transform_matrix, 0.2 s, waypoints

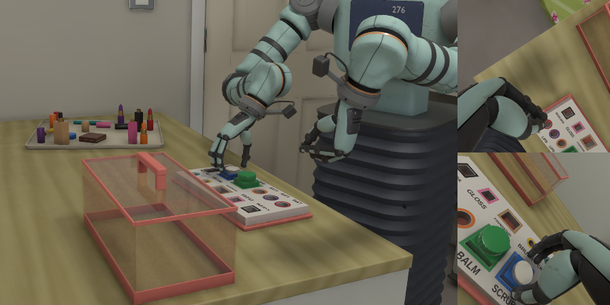R 505 -122 850, -3 -3 -100, 95 -31 -1, 46, tips 13 10 105, 20 68 105, 6 68 105. L 634 146 965, -9 -87 -48, -4 -48 88, 0, tips 10 -34 103, 19 -39 104, 3 -41 105. Base. Camera 1371 611 1195, -73 -63 -27, -66 75 4
right matrix: 0.310 0.950 -0.025 0.505 0.950 -0.310 -0.030 -0.122 -0.036 -0.015 -0.999 0.850; gripper: 0.046; thumb: 0.013 0.010 0.105; index: 0.020 0.068 0.105; middle: 0.006 0.068 0.105
left matrix: 0.995 -0.041 -0.089 0.634 -0.097 -0.480 -0.872 0.146 -0.007 0.876 -0.481 0.965; gripper: 0.000; thumb: 0.010 -0.034 0.103; index: 0.019 -0.039 0.104; middle: 0.003 -0.041 0.105
base: 0.000 0.000 0.000

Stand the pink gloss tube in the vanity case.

right matrix: 0.284 0.958 -0.027 0.500 0.958 -0.285 -0.027 -0.149 -0.034 -0.018 -0.999 0.869; gripper: 0.048; thumb: 0.013 0.009 0.105; index: 0.020 0.069 0.105; middle: 0.006 0.069 0.105
left matrix: 0.995 -0.041 -0.089 0.634 -0.097 -0.481 -0.871 0.147 -0.007 0.876 -0.483 0.965; thumb: 0.011 -0.037 0.103; index: 0.018 -0.040 0.104; middle: 0.003 -0.041 0.104
